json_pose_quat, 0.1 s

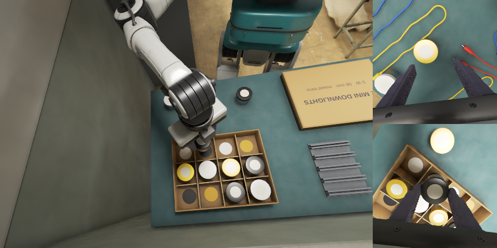R 555 -145 929, 0 0 -100, -76 65 0, 56. L 199 678 896, 0 -1 -100, 98 -19 0, 80. Base. Camera 691 -84 1425, -33 -22 -92, -25 96 -14
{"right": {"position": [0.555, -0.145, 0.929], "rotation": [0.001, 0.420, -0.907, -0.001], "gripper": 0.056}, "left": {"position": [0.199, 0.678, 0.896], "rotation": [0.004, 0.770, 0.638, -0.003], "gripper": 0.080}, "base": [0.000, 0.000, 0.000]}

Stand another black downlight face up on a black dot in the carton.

{"right": {"position": [0.560, -0.138, 0.929], "rotation": [0.000, 0.420, -0.908, 0.000], "gripper": 0.047}, "left": {"position": [0.188, 0.699, 0.880], "rotation": [0.000, 0.770, 0.638, -0.001]}}
